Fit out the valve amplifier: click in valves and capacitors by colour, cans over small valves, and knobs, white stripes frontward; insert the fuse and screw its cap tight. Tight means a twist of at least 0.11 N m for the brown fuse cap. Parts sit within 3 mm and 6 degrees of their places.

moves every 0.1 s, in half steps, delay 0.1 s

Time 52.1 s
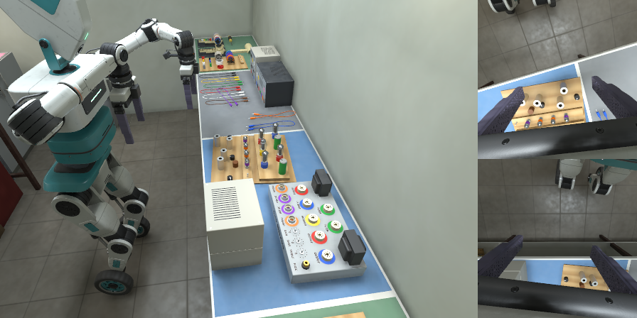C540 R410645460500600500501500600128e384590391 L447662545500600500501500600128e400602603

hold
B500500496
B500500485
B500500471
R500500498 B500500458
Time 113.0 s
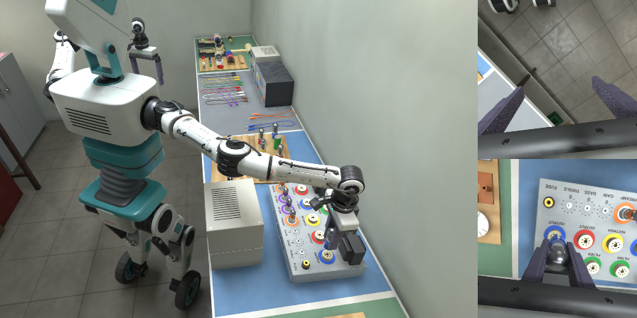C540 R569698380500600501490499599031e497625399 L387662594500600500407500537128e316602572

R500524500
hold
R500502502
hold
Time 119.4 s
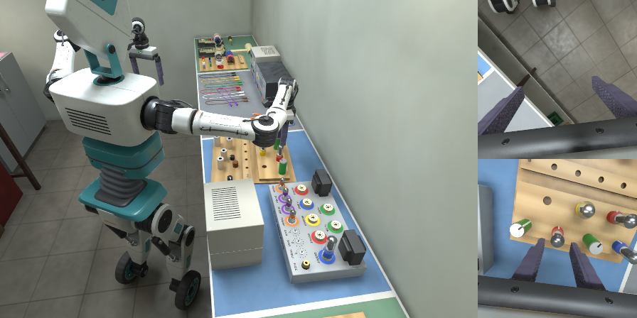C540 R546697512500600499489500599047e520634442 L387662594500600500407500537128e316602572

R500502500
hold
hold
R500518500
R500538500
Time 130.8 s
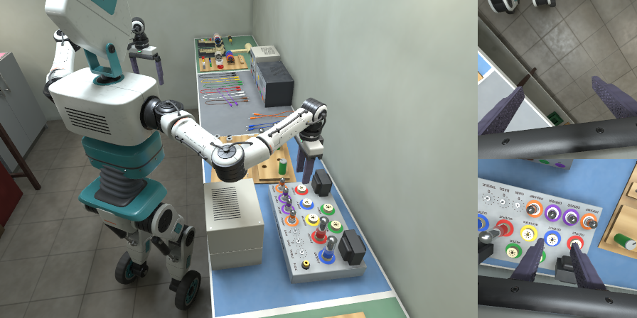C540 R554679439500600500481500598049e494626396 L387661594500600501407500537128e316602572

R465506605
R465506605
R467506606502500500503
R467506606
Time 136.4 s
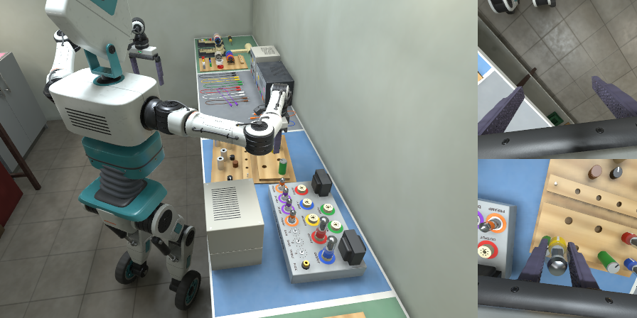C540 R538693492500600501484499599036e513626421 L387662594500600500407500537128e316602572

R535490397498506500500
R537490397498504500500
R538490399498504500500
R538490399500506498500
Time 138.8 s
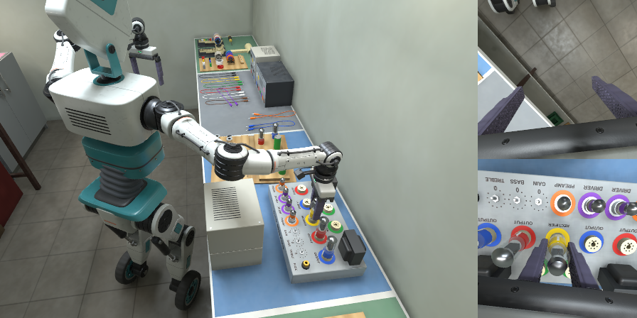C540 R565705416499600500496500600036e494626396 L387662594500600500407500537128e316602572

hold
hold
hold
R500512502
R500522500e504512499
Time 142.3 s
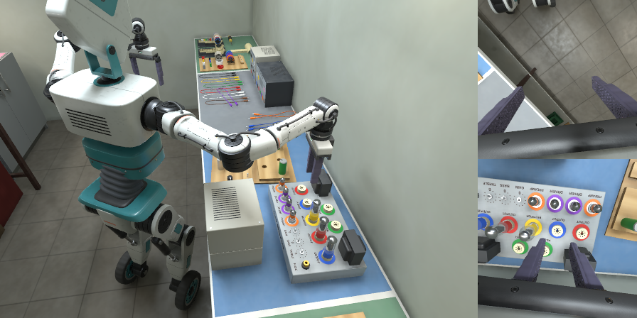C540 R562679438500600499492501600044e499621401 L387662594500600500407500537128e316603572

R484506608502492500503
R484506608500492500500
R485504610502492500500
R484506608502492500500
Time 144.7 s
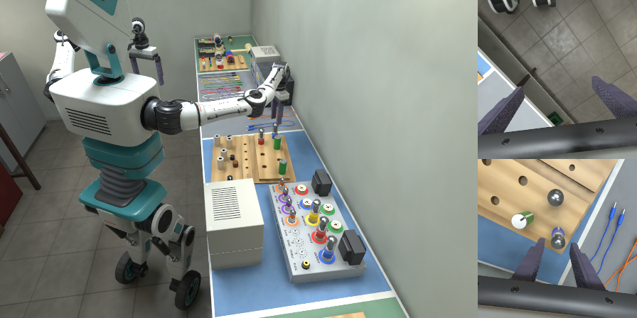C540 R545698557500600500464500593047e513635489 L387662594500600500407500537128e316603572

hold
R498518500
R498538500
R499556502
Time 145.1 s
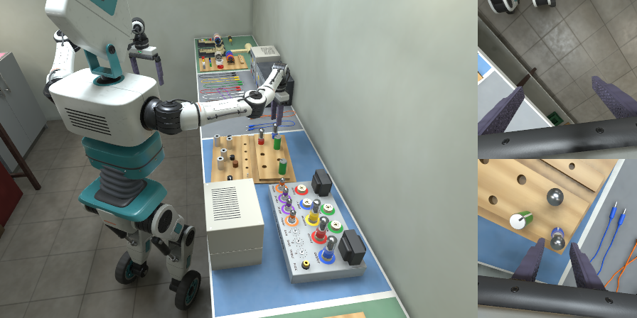C540 R545701557500600500464500593047e513636489 L387662594500600500407500537128e316603572

R500562502
R500566500
R500564500
R500556500
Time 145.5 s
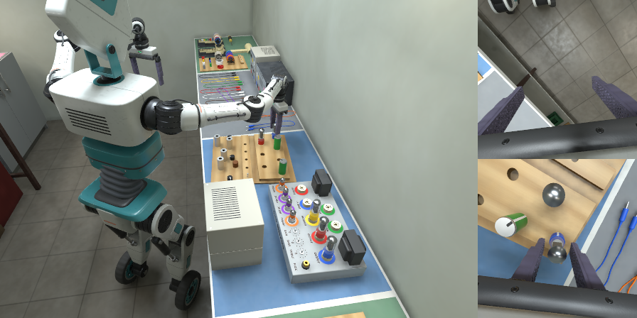C540 R545714557500600500464500593047e512641490 L387662594500600500407500537128e316603572

R500540500
R502522500
hold
hold
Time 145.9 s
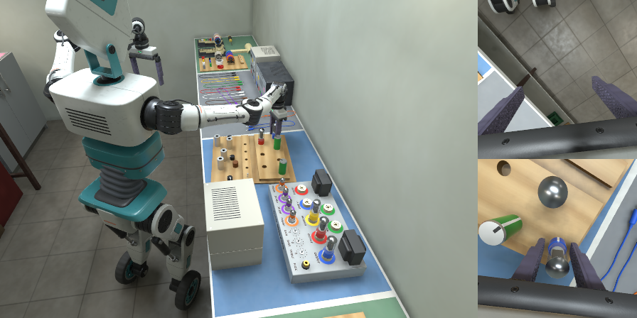C540 R545722557500600500464500593047e510645491 L387662594500600500407500537128e316603572

R500498500500500500460
R500498500500500500460
R500500500500500500460
hold
R500500500500500500460
R500500500500500500490
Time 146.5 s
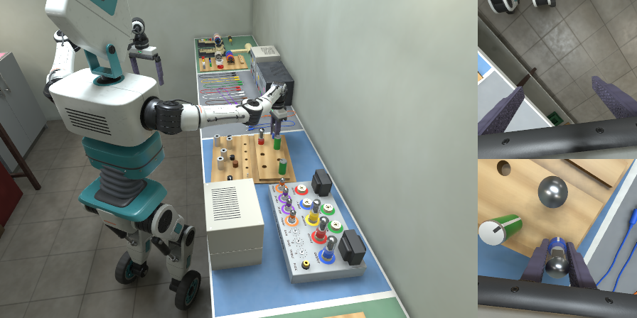C540 R545722557500600500464500593032e510645491 L387662594500600500407500537128e316603572

R500500500500500500490
R500500500500500500490
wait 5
R500478500
R500456500e509476496
R501438494e515468484
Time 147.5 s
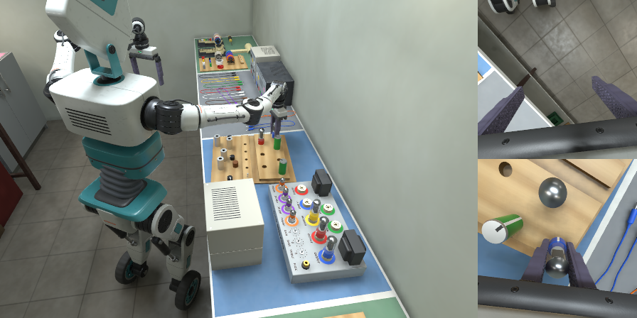C540 R545719557500600500464500593031e510645491 L387662594500600500407500537128e316603572

R502430483
R503430470
R506436457500502502500
R509446442500504502500
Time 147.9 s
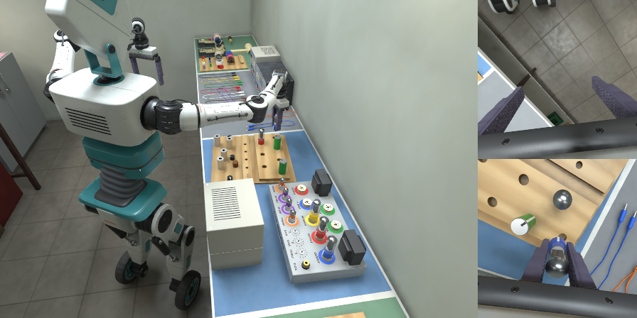C540 R545704553501600501464500593031e514638485 L387662594500600500407500537128e316602572

R510454430499506502500
R511462417498506500500
R513470407498506500500
R515478398500508502500
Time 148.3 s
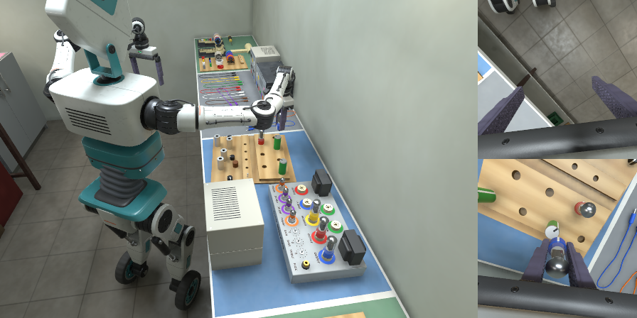C540 R548695536501600500468500595031e519635469 L387662594500600500407500537128e316602572

R515484396500508502500
R516490394498508500500
R516494394498508500500
R516498394499508502500
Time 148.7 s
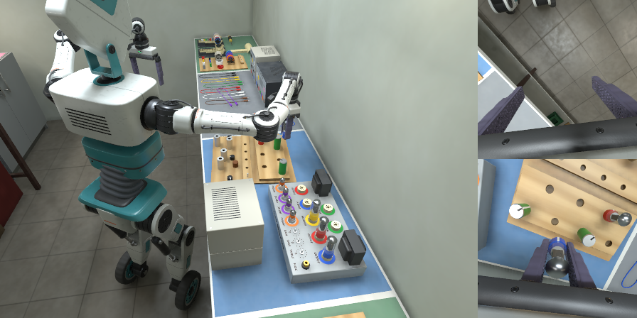C540 R552692513501600500474500597031e521632447 L387662594500600500407500537128e316602572

R516500394500508502500
R516500392500508500500
R516500392498508500500
R516500392498508500500e469480429
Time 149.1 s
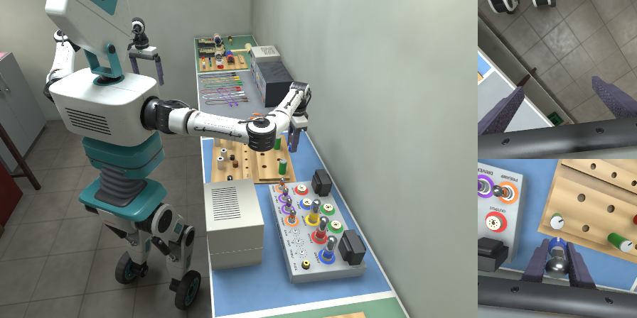C540 R555691490500600501480499598031e516626428 L387662594500600500407500537128e316602572

R516500394500508500500
R516500394500508500500
R516500392498508500500
R516500392498508500500
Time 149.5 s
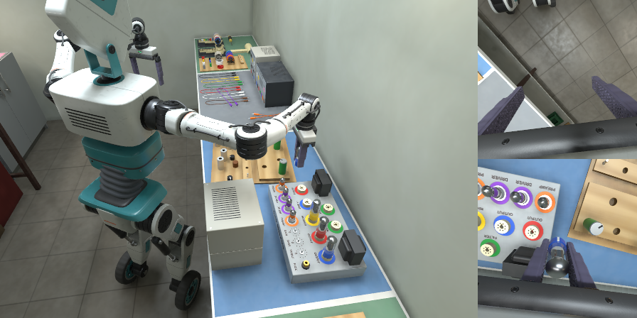C540 R559692466500600501486499599031e508622413 L387662594500600500407500537128e316602572

R516500394500508500500
R515508398500508500500
R515520408498508500500e473500471
R511534432
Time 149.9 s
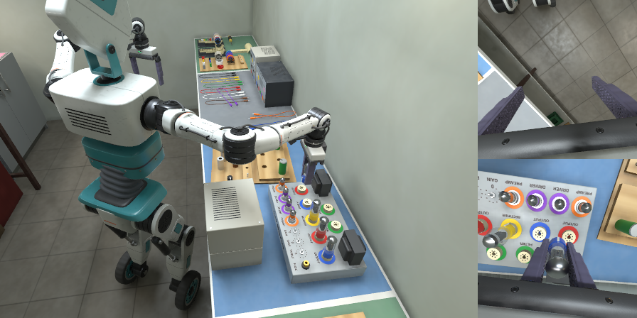C540 R562693443500600501492499600031e500618403 L387662594500600500407500537128e316602572

R508544455
R503546479
R501542494500502498500
R500526500
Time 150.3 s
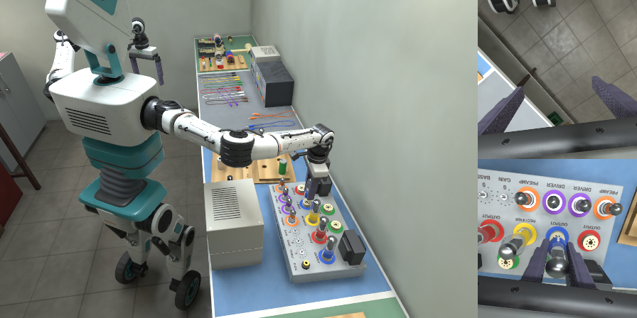C540 R563702435500600500493500600031e498619401 L387662594500600500407500537128e316602572

R500508502500500500500
hold
hold
R500502500
R498506500
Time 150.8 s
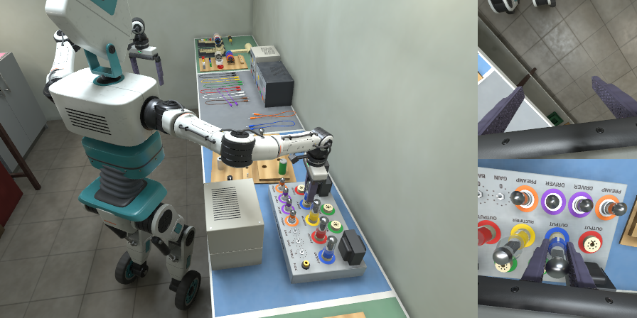C540 R563704435500600500493500600031e499619401 L387662594500600500407500537128e316602572

R498508500
R500508500
R500508500
R500510502
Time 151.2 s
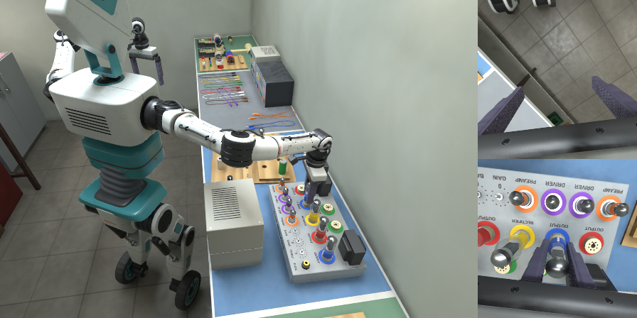C540 R563706435500600500494500600031e499620401 L387662594500600500407500537128e316602572

hold
hold
hold
R500512502
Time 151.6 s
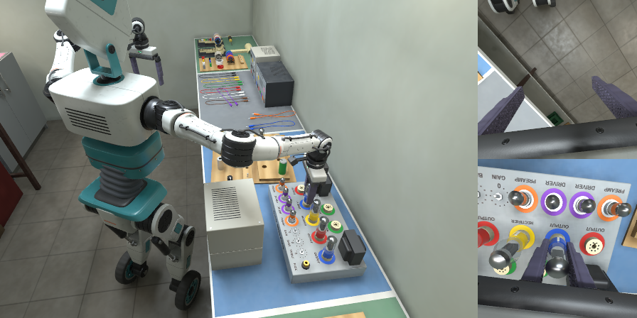C540 R563707435500600500494500600031e499620401 L387662594500600500407500537128e316602572

R500522502
R499528502
R499534502
R500530502
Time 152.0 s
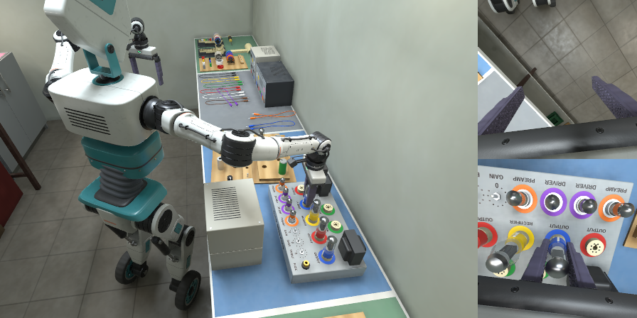C540 R563709435501600500494500600031e500620402 L387662594500600500407500537128e316602572

hold
hold
R500512502
R500498502
R500496502
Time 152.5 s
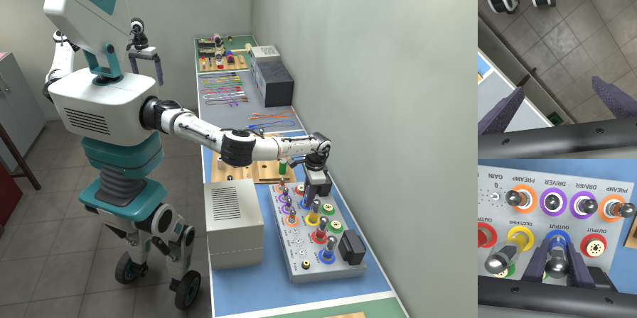C540 R563709435501600500494500600031e500620402 L387662594500600500407500537128e316603572

hold
hold
hold
R500496502502500500510
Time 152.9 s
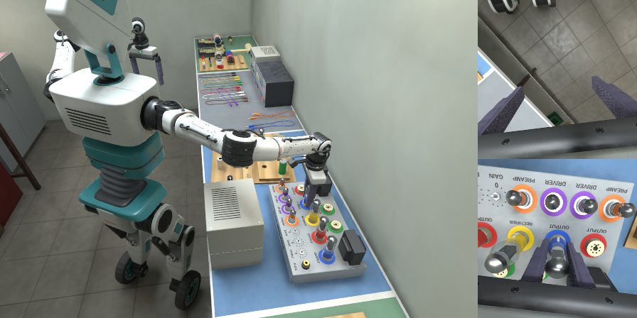C540 R563709435500600500494500600031e500620402 L387661594500600500407500537128e316602572

R500496502502500500508
hold
hold
hold
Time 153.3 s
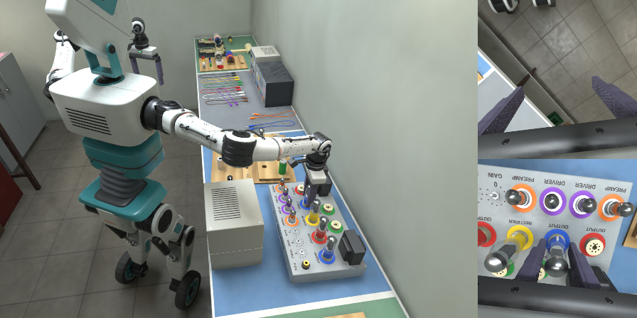C540 R564709435500600501493500600041e499620402 L387661594500600500407500537128e316602572

hold
R500498498
R498480499
R498456500
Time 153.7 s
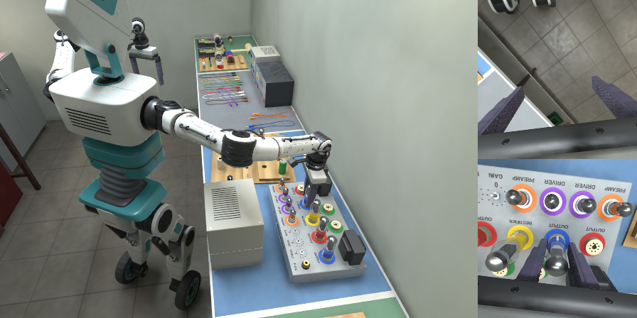C540 R563708435500600501494499600039e499620402 L387662594500600500407500537128e316602572

R500430500
R500414500
R500412500e495496495
R497420505
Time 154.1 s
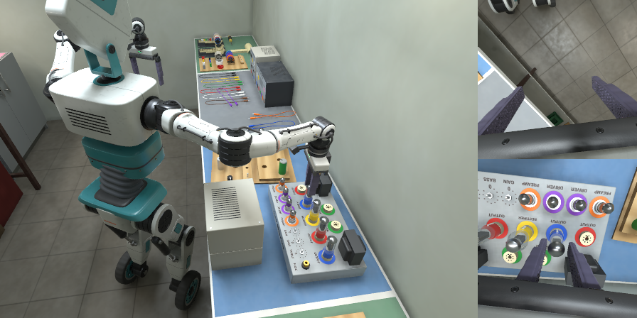C540 R563692435500600500494500600039e497617400 L387662594500600500407500537128e316602572

R493438522
R487456540498498500503
R479474567498496500500
R473486586500494502500
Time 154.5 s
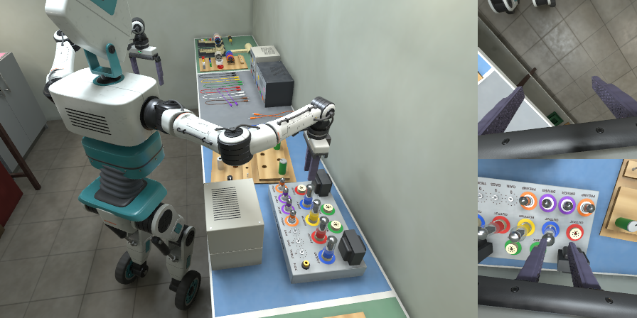C540 R561679442501600500493500600040e498616400 L387662594500600500407500537128e316602572

R468498598500494502500
R467504602500494500500
R465506605502494500500
R465508605502494501503
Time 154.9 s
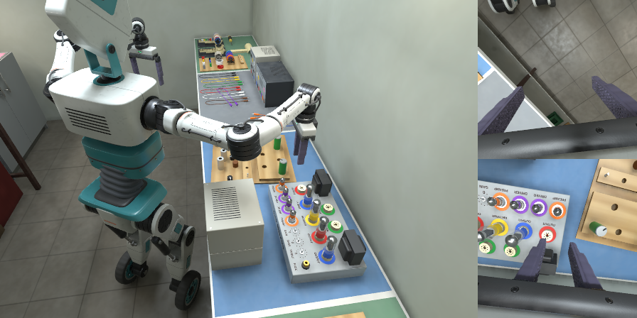C540 R554679463500600499488501599042e503617406 L387662594500600500407500537128e316602572

R465508605500494502500
R467508602500494500500
R467506602502492500500
R467506602502492500500
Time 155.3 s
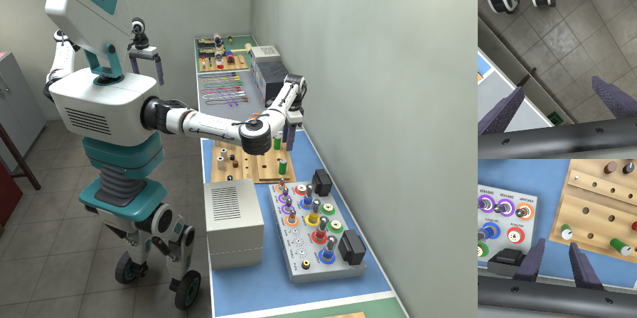C540 R547680483500600500484500599045e511621418 L387662594500600501407500537128e316602572

R465506605500494500500
R465508605500494500500
R467506604502494500500
R467506604502494500500
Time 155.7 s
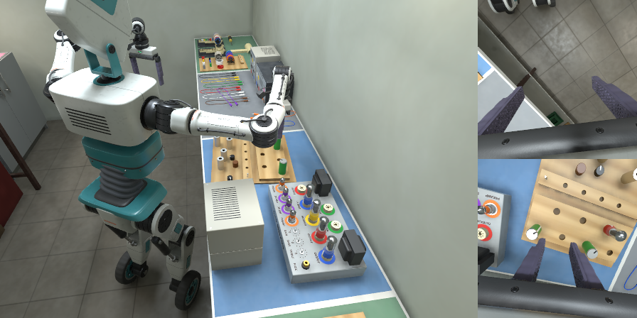C540 R539682509500600500478500598045e519629435 L387662594500600501407500537128e316602572

R467508602500494502500e510522596
R467510602500494500500e504514594
R468518600502494500500e497518591
R468528592502494500500e491522584
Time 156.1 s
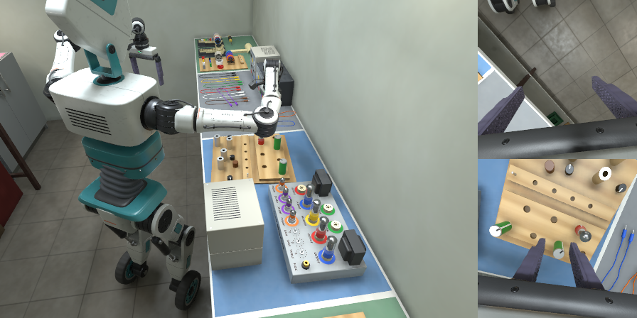C540 R531684531500600500474500597045e521634456 L387662594500600501407500537128e316602572

R476542571e490518562
R485552549
R493554524
R497546507
